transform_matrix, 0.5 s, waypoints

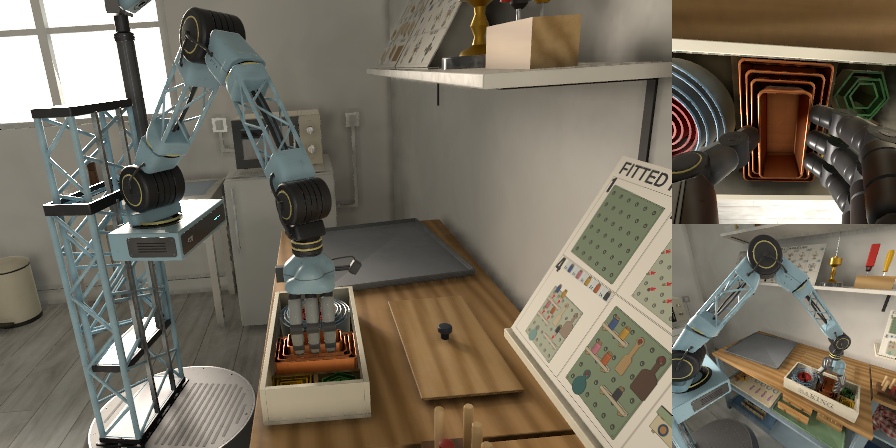R 591 -431 86, 1 -4 -100, 18 -98 4, 50, tips 0 -39 176, 30 35 178, 0 35 178, -30 35 178. Camera 789 -1322 604, -15 94 -30, 99 14 -6
matrix: 0.983 0.185 0.010 0.591 0.185 -0.982 -0.036 -0.431 0.003 0.037 -0.999 0.086; gripper: 0.050; thumb: 0.000 -0.039 0.176; index: 0.030 0.035 0.178; middle: 0.000 0.035 0.178; ring: -0.030 0.035 0.178

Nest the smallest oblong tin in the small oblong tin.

matrix: 0.983 0.185 0.010 0.590 0.185 -0.982 -0.036 -0.431 0.003 0.037 -0.999 0.106; gripper: 0.060; thumb: 0.000 -0.045 0.176; index: 0.030 0.041 0.178; middle: 0.000 0.041 0.178; ring: -0.030 0.041 0.178
